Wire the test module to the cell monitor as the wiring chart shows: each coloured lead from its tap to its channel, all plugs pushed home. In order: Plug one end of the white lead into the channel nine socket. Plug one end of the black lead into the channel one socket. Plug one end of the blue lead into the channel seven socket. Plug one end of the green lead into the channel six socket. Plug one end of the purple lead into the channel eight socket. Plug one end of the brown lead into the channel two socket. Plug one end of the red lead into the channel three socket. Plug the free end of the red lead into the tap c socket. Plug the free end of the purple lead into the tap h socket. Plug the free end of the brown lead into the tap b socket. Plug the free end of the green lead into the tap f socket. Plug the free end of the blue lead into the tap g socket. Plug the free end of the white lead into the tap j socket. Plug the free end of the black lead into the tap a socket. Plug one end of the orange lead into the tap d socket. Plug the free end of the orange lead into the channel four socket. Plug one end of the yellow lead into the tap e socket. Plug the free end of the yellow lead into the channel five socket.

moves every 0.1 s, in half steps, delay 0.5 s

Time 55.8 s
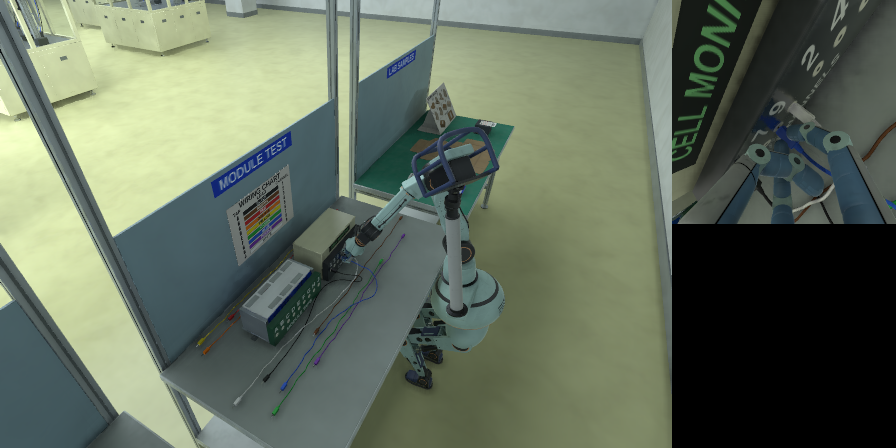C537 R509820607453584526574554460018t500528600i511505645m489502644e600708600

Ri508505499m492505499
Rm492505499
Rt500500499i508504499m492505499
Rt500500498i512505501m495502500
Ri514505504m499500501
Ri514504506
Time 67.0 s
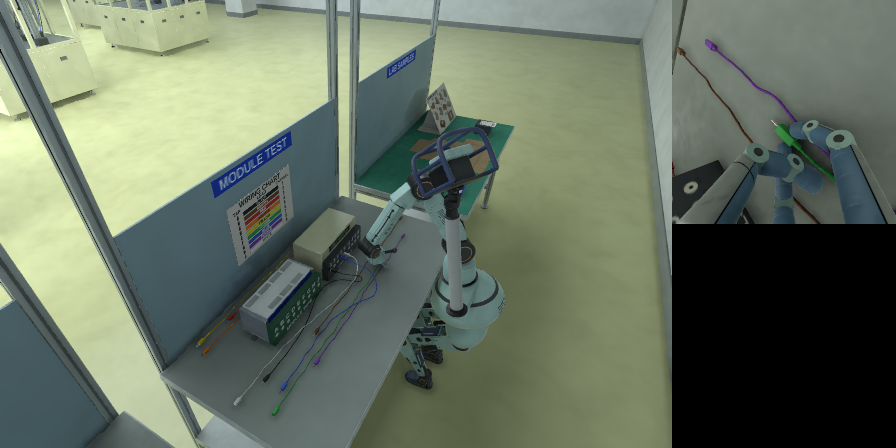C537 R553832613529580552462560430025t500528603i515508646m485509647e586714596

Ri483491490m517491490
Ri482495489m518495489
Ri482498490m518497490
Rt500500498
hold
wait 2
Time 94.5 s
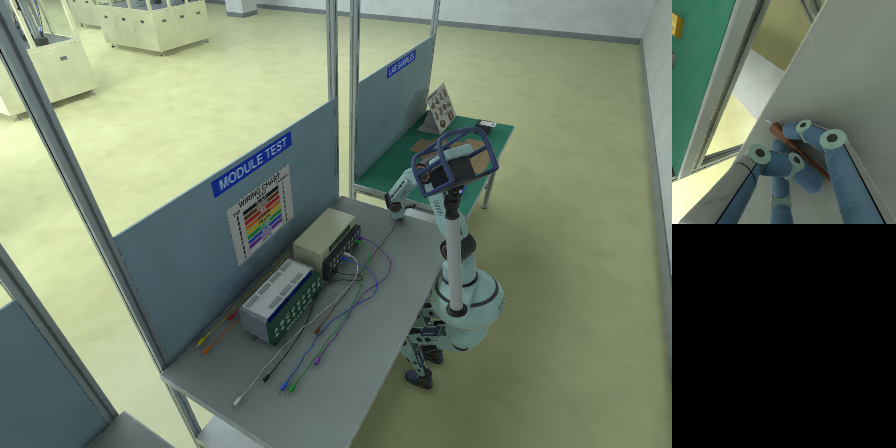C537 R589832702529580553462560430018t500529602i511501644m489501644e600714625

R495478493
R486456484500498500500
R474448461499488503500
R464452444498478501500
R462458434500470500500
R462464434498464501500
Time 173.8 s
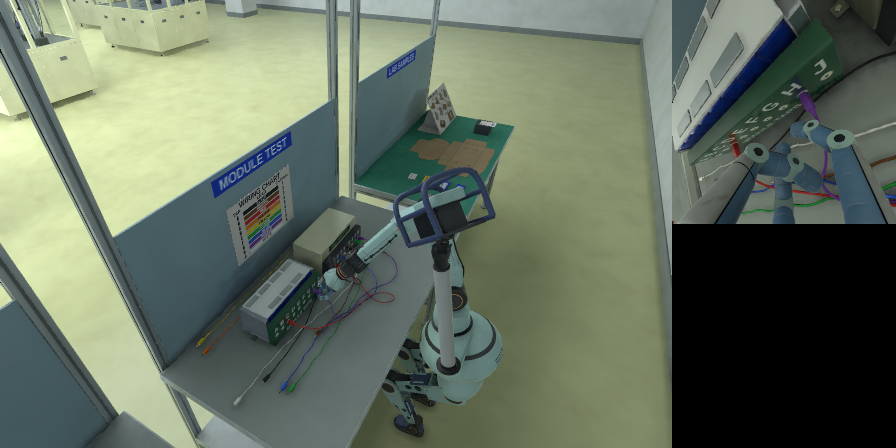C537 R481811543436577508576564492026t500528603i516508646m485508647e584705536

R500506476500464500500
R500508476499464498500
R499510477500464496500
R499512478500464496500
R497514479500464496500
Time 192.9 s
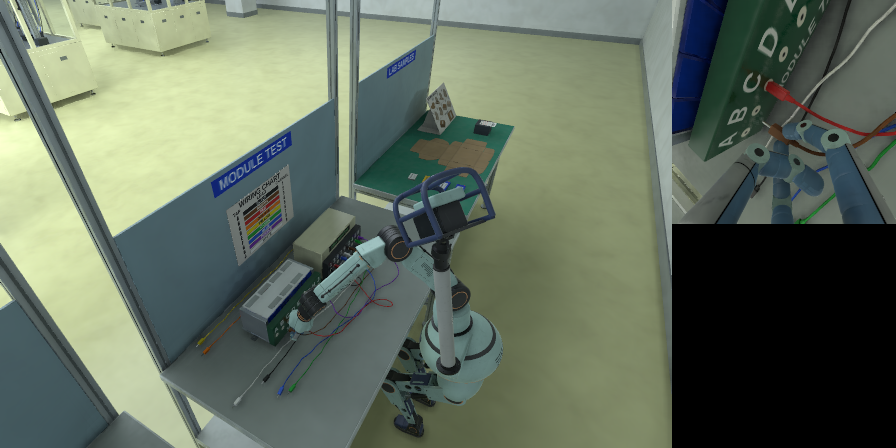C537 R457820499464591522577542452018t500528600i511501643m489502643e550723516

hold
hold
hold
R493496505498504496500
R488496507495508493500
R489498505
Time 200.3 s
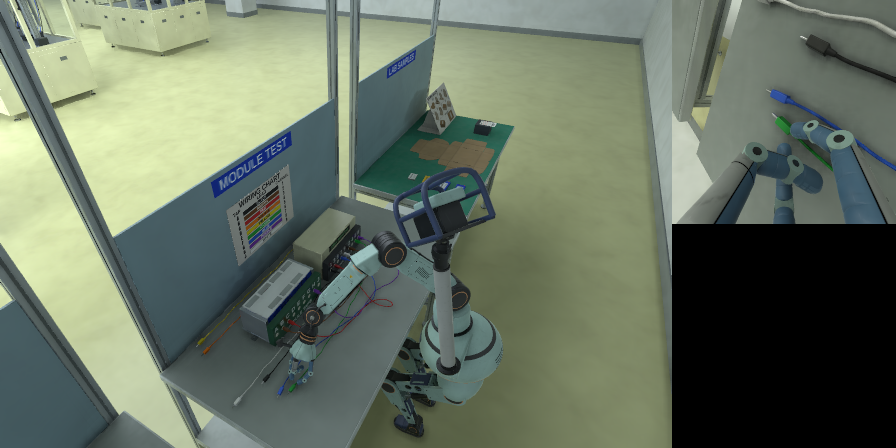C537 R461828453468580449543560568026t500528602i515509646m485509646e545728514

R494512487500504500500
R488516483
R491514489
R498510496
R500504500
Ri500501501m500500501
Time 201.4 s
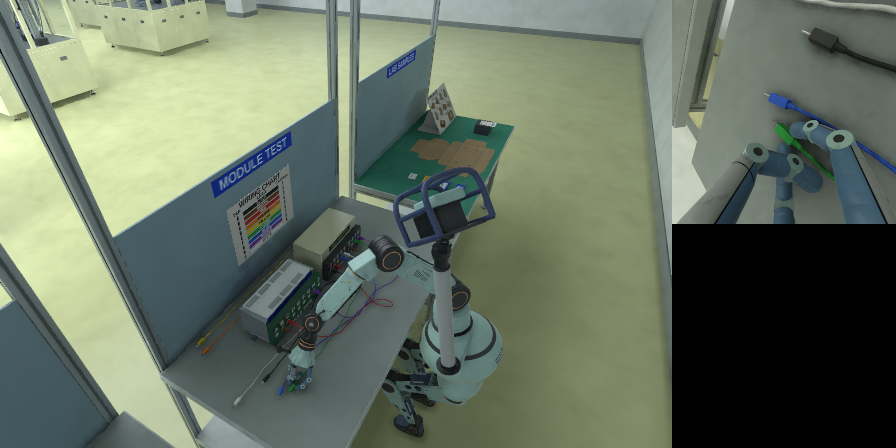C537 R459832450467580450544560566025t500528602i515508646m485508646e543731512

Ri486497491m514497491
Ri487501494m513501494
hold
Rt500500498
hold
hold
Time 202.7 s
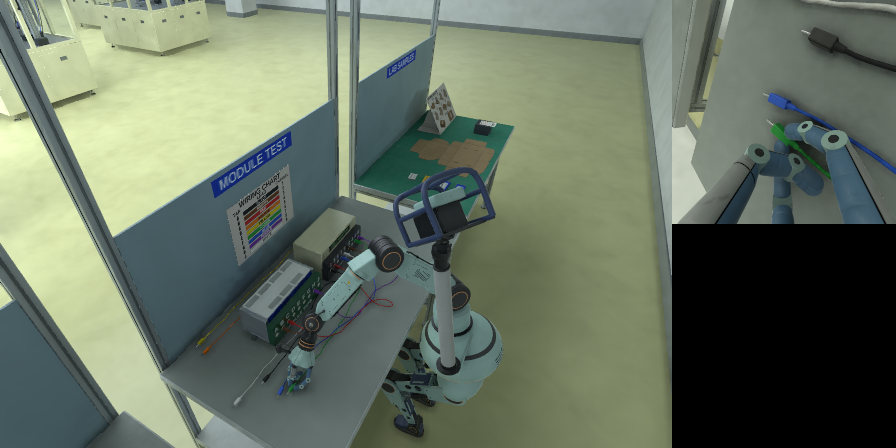C537 R459832450467580450544560566018t500528600i511503645m489503645e543731512

Rt500500498
hold
hold
hold
R501478508
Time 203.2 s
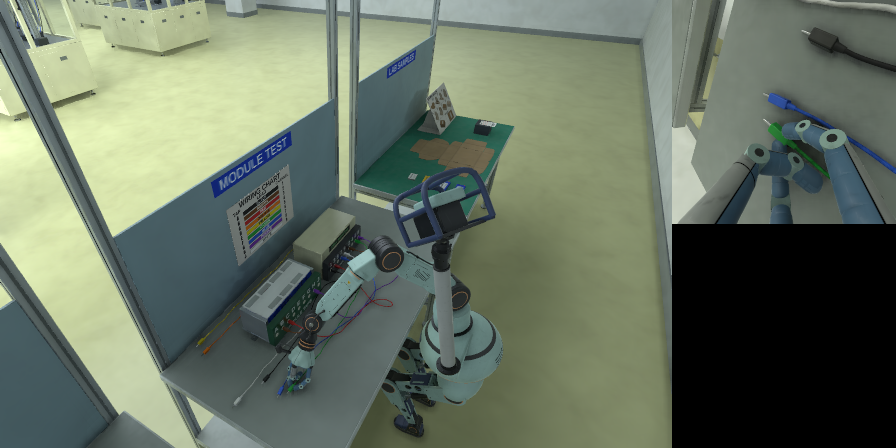C537 R459832450467580450544560566017t500528602i511500644m489500644e543731512

R504456518500502500500
R512452538496512502500
R519458553492522501500
R523462562490530502500
R525468561490534502500
R525474561492536501500
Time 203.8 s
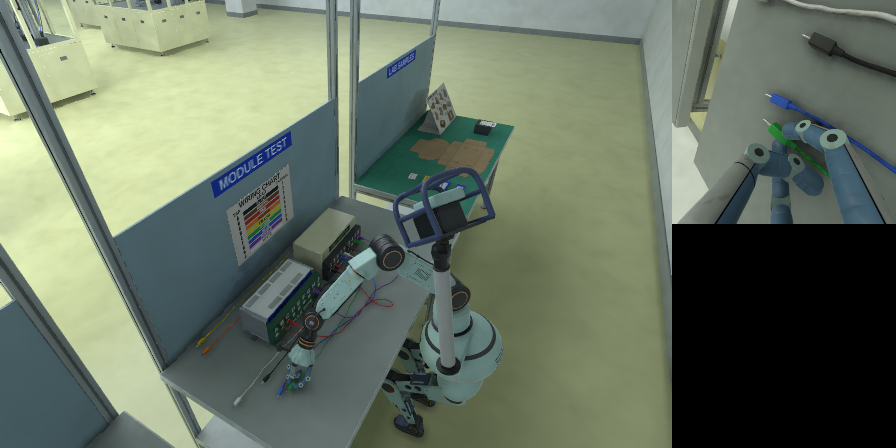C537 R459829451467580450544560566017t500528600i511500644m489500644e544730512

R522478560495536502500
R523482562496536502500
R524486564498536501500
R524492564500538500500
R521494563502538499500
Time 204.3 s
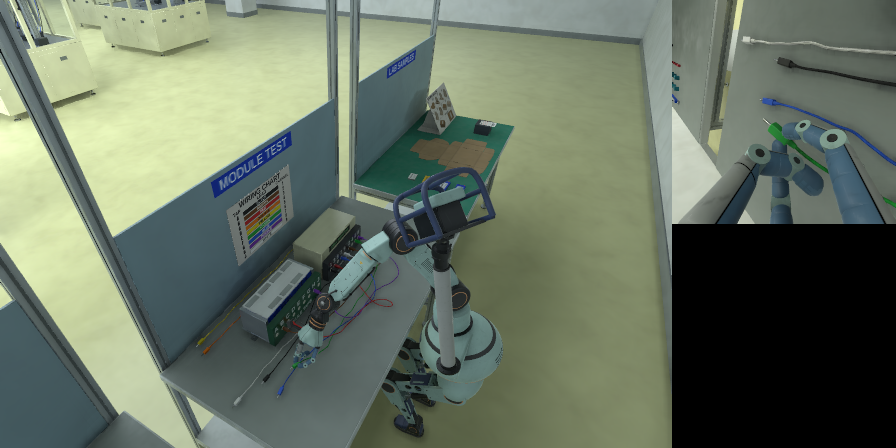C537 R464818466453575454557566549017t500528600i511500644m489500644e555719521

R520496561501536497500
R519500559503536497500
R517502560505536496500
R517502560504536494500
R516500561503536492500
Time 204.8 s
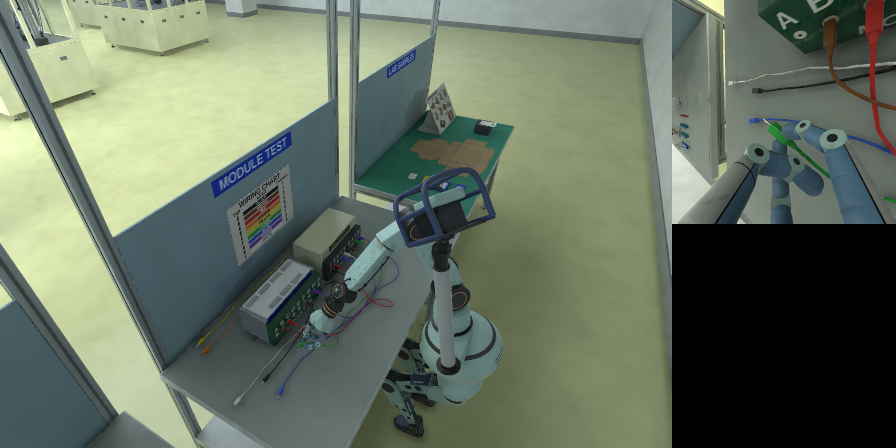C537 R470813483439574470570568524017t500528600i511500644m489500644e567711526

R515502559503536492500
R512500558503536492500
R510500559504538489500
R510500557502538490500
R509502555501536488500
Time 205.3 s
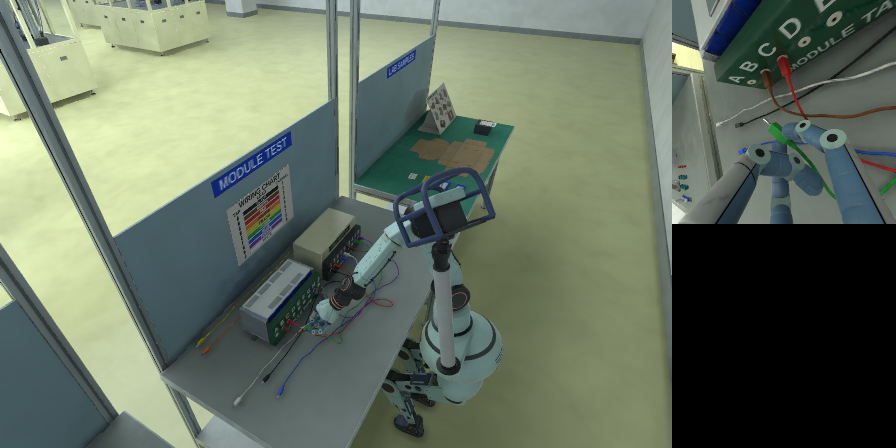C537 R475813501436576493576565501017t500528600i511500644m489500644e574708529

R506502554501534487500
R502506554499534487500
R495516554499526492500
R490528552500514496500
R485532540
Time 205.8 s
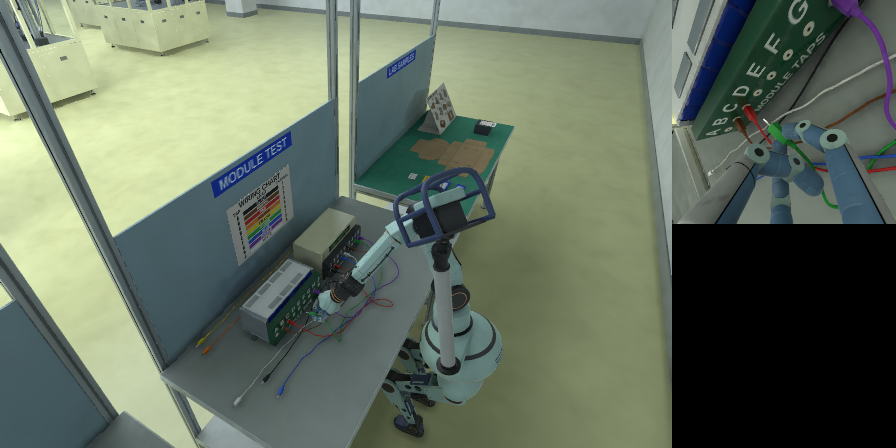C537 R478813517444581515577558475017t500528600i511500644m489500644e576707530

R484530522
R489520509
hold
R500500500500500500500
hold
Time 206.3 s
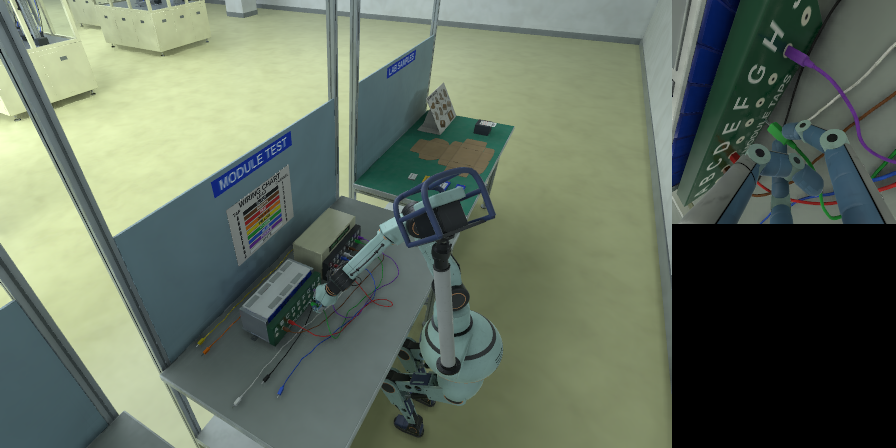C537 R478818532455586525574551457017t500528600i511500644m489500644e571709531

hold
R492500501499498498500
R485500505498498496500
R487500506
R492500506
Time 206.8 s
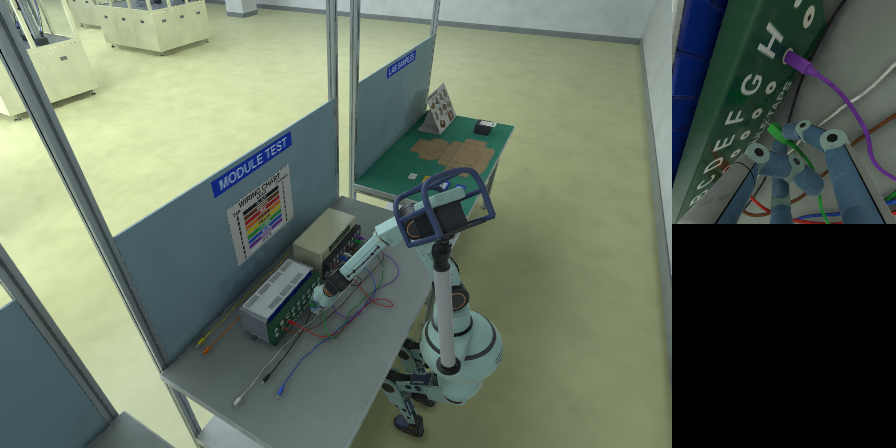C537 R476821534455586525575551457017t500528600i511500644m489500644e567711531

R493500505
R493500505
R495500504
hold
hold
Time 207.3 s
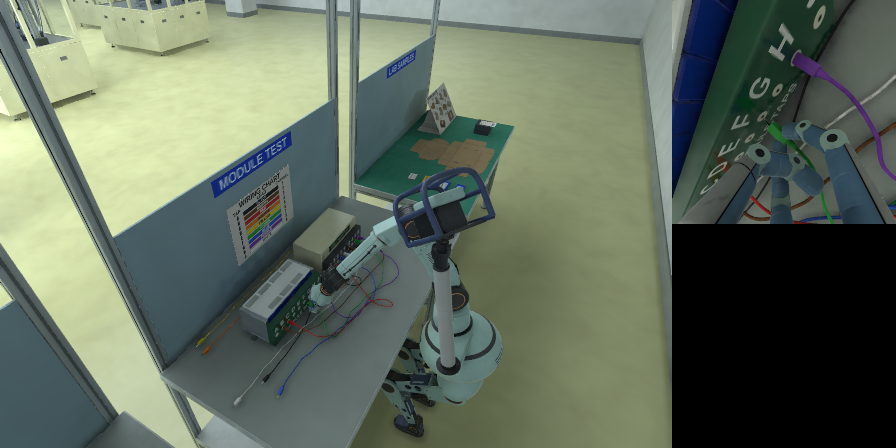C537 R473821534457587524576550458017t500528600i511500644m489500644e566712531

R493500503
R488498507
R486498508
R488498507
R486498508
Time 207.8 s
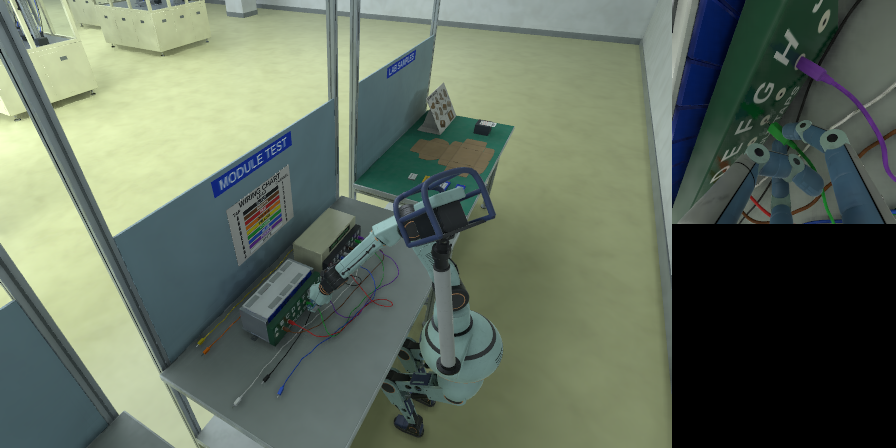C537 R472821535457587524576550458017t500528600i511500644m489500644e565712531

R482498510
R481500511
R482500510
R488500507
hold
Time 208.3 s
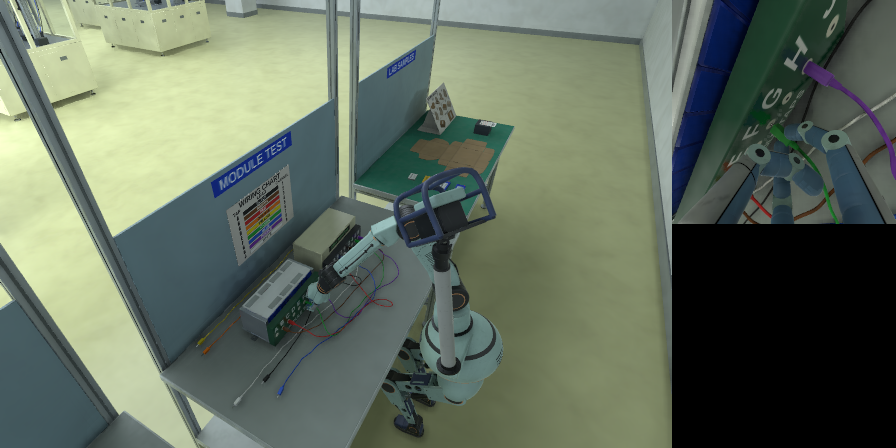C537 R470821536457587524576550458018t500528600i511503644m489503644e564713532

R500504500
R507506497
R505504498
hold
hold
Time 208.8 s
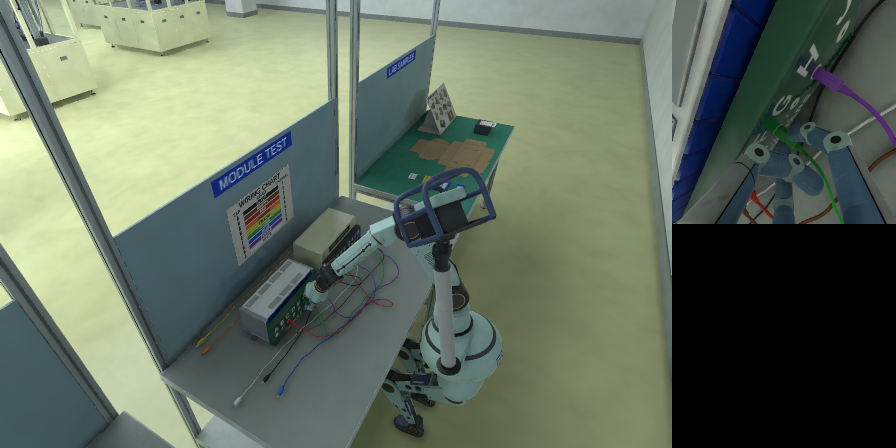C537 R468820538457587524576550458020t500528600i511506645m489506645e563714532

Ri501502498m500502498
Ri508505499m492505499
hold
Ri508505499m492505499
Rt500500501i502503502m498503502
Rt500500502i498501503m502501503
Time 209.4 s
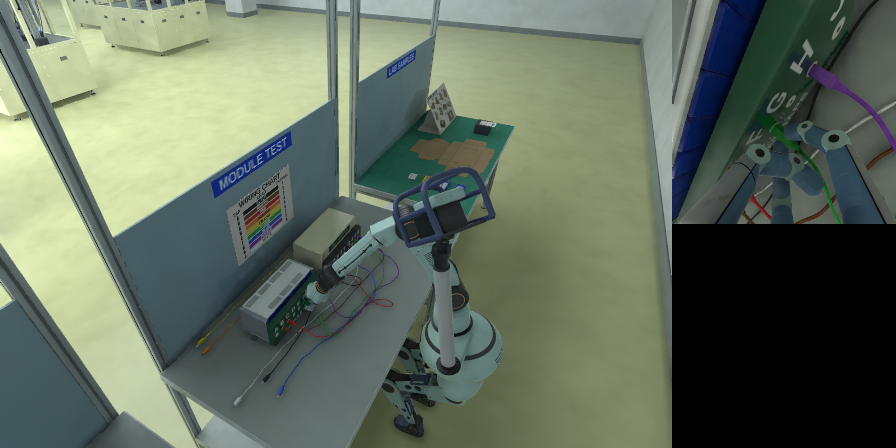C537 R469821537456587524576550458018t500528600i511502644m488502644e563714532

Ri495500503m505500503
Ri496500502m504500502
hold
hold
R503480488m501500500
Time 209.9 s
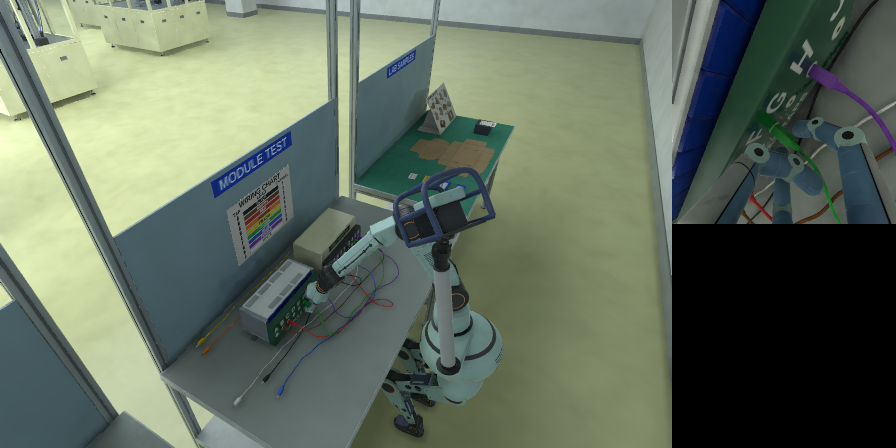C537 R469821537456587524576550458031t500528601i519509644m480508644e563714532

R506462473500498500500
R501462458501486506500
R495476448503476512500
R490486443502470514500
R489492446502466514500
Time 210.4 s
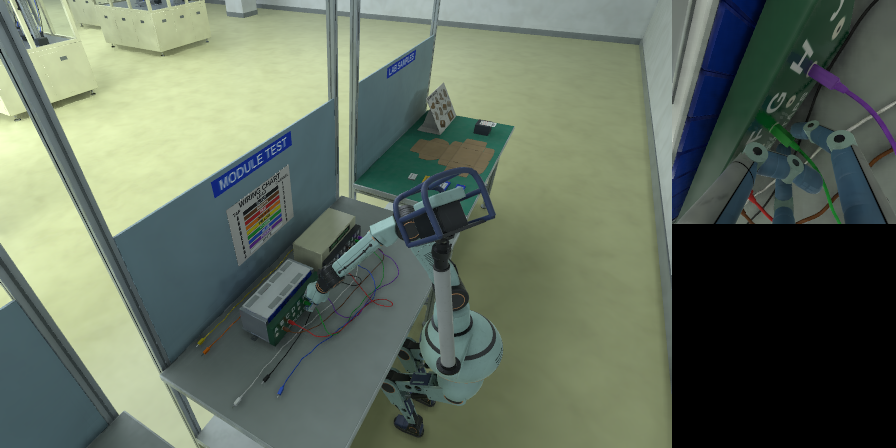C537 R469821537457587524576550458026t500528602i515509646m484509647e563714532

R489492446500464515500
R489494444497464514500
R488494442497464512500
R486496443498462510500
R486498443498462510500
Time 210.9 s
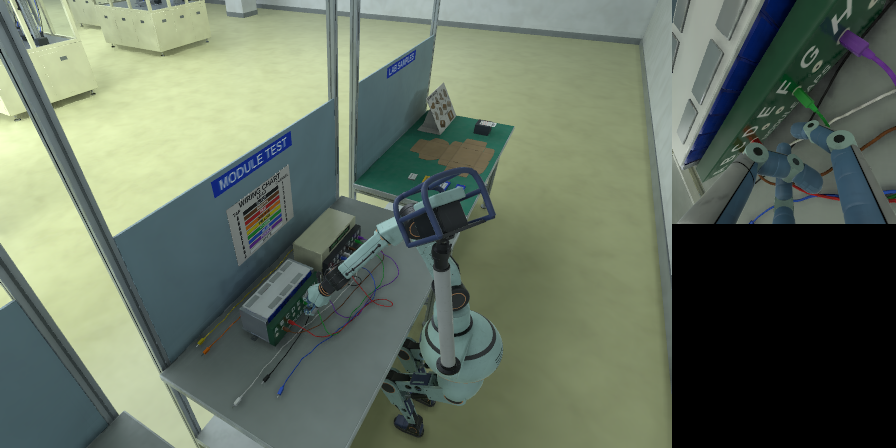C537 R468813524445582517577557473026t500528602i515509646m485509646e569710530

R486498443495464509500
R485498441495462509500
R483498442494462507500
R483500442495462504500
R483500442497462503500
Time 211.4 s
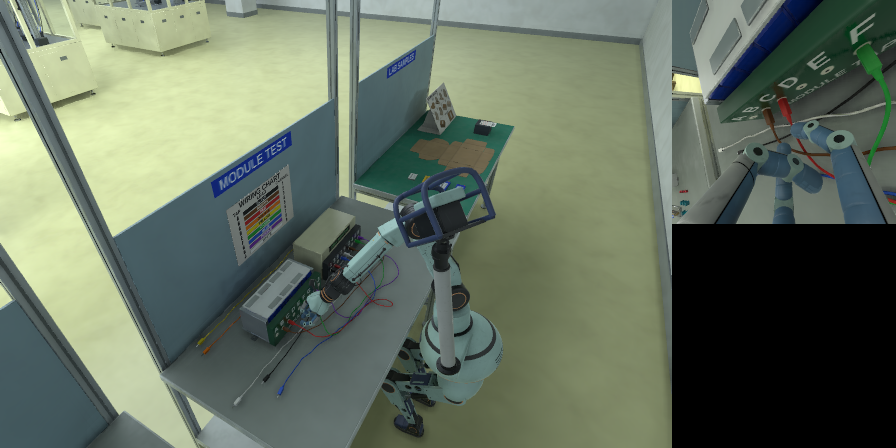C537 R464811508434575495575566499026t500528602i515509646m485509646e570710530

R483502440498462501500
R481502441498462501500
R481506443500460500500
R481508443502462499500
R483510442502462499500
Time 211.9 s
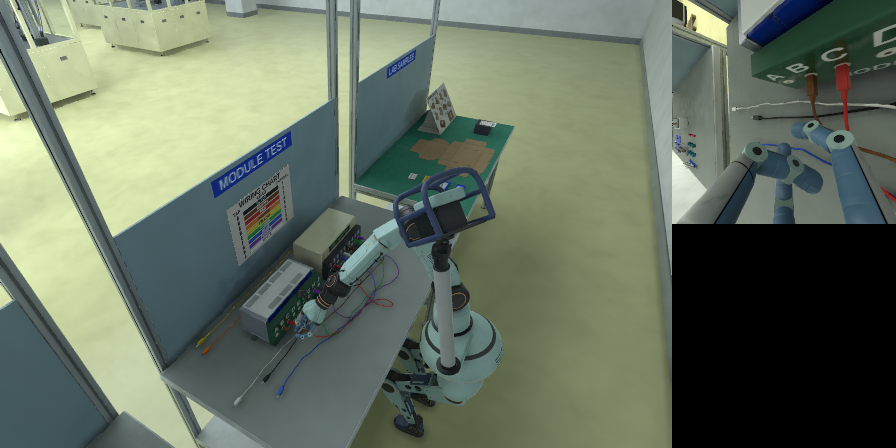C537 R461811491436570470567571522026t500528602i515509646m485509646e566712529

R483514442504462498500
R481518443506462499500
R482520444508464499500
R485522445512466497500
R485524445513466499500
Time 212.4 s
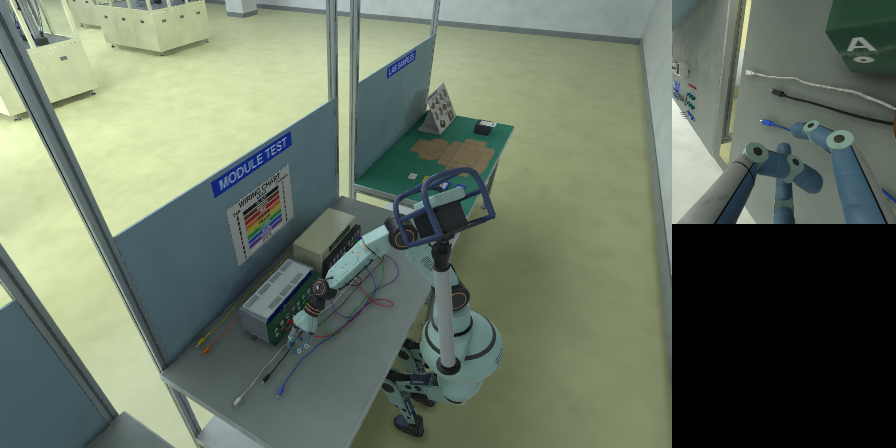C537 R456813474450571450556570545026t500528602i515509646m485509646e556718526

R485530445511472500500
R487536451508482499500
R492538466504490500500
R495538485
R498522496
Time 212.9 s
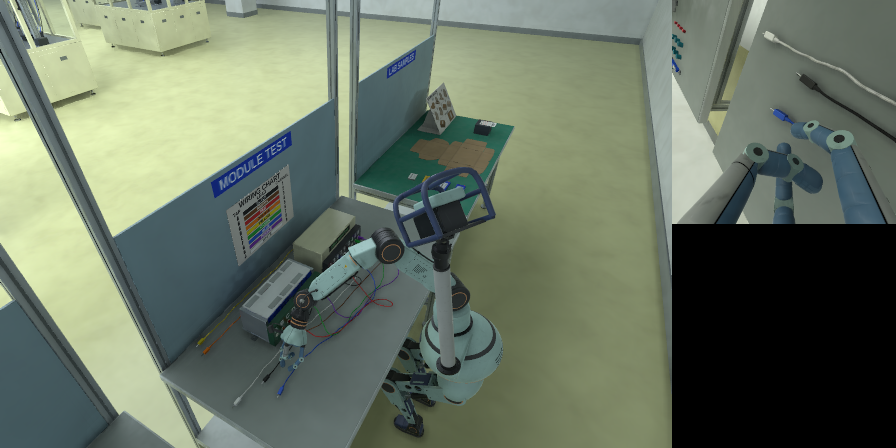C537 R453818459471577443538564567026t500528602i515509646m485509646e544729519

hold
hold
R499502498
R497504497
R493510490
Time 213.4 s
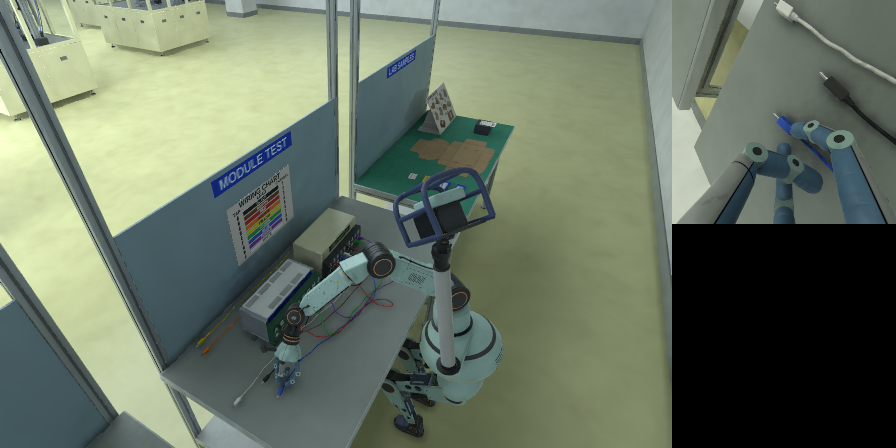C537 R450828450478580444529560574026t500528602i515509646m485509646e537739512

R494516485
R495516489
R498510496
R500504500
hold
hold
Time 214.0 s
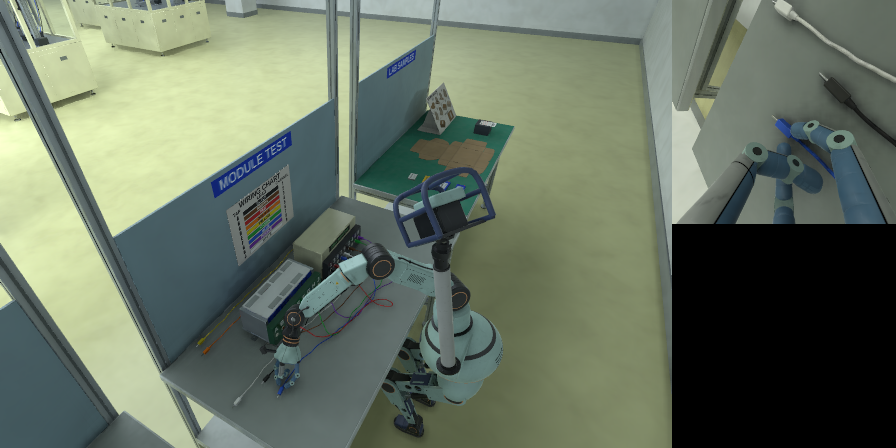C537 R450829449478580444529560574026t500528602i515509646m485509646e536740512

R500504500i500500501
hold
R500504500
Ri500502501m500502501
Ri501503501
Ri502504501m500503501
Ri492498500m510497500
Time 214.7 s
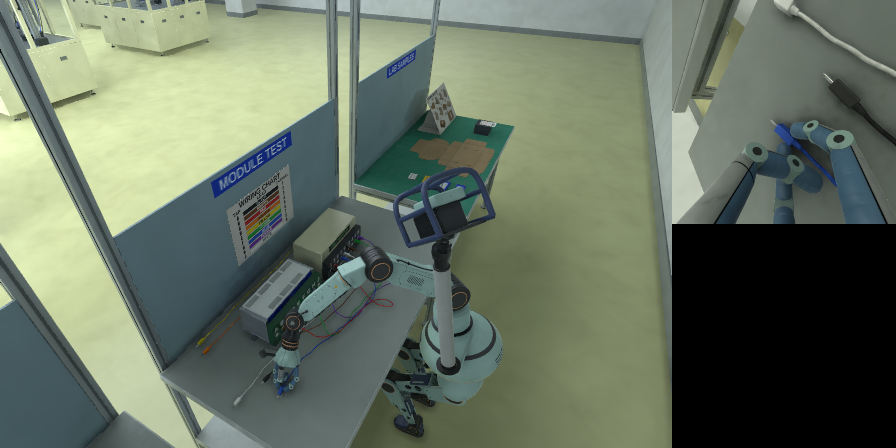C537 R449831447477580444529560574025t500528602i515508646m485508646e535742511

Ri483492490m517492491
Ri484492490m514493491
Ri486496491m512496492
Ri487500494m512501494
Ri488501495
Rm513501494
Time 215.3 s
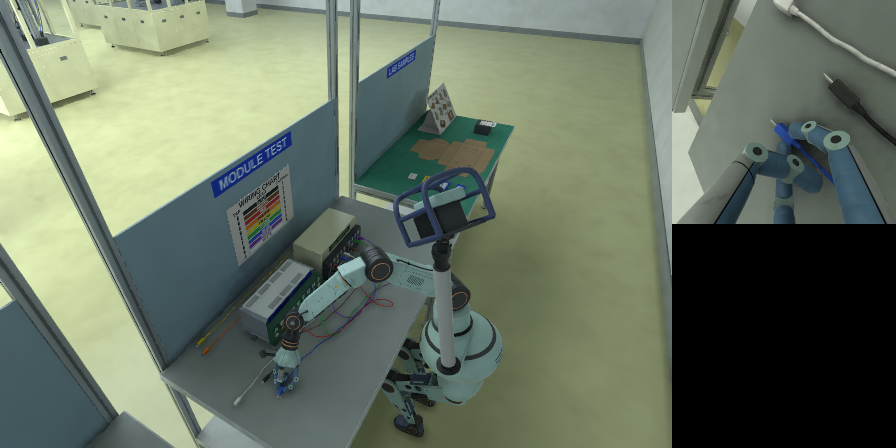C537 R449831447477580444529560574021t500528602i513507647m488506647e535742511

Rm514499494
hold
hold
hold
Rt500500498i483493489m518493489
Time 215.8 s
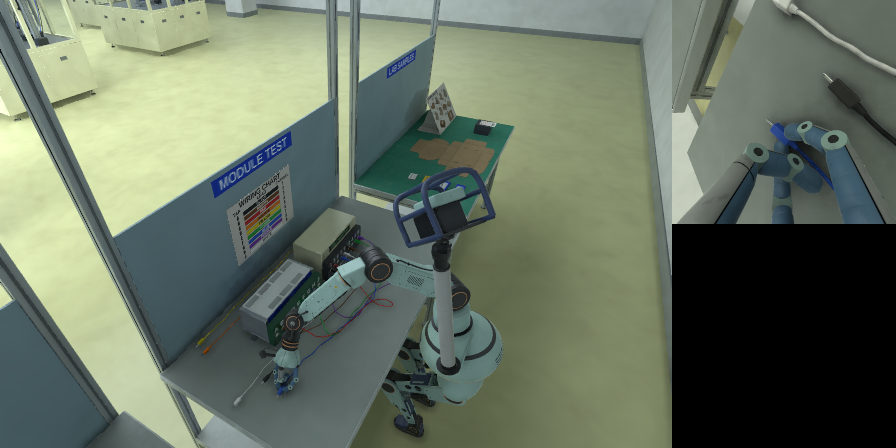C537 R449832447478580444529560574019t500528602i511503644m488504645e534742510

hold
Rt500500499
Rt500500501i483498491m517498491
hold
Rt500500502
hold
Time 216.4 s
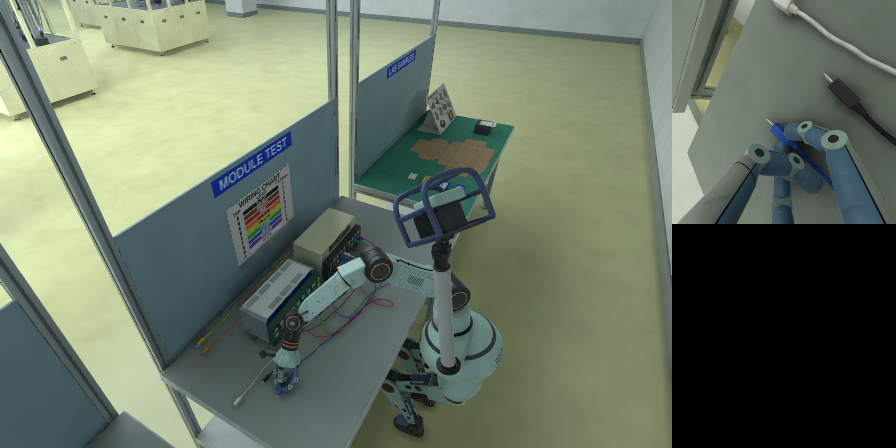C537 R449832447478580444529560574018t500528601i511501644m488502644e534742510

hold
hold
hold
R507478506
R515456515499502498500
R525450537495512498500
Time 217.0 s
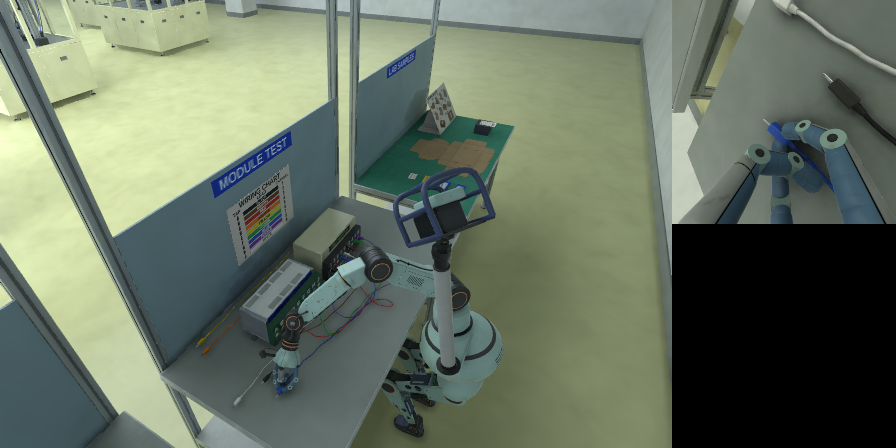C537 R449832447478580444529560574018t500528603i511500643m489500644e534742510

R531460556490522498500
R533466564490530498500
R533470566490536498500
R534474564491538500500
R532480563493536499500
R532482563495536498500
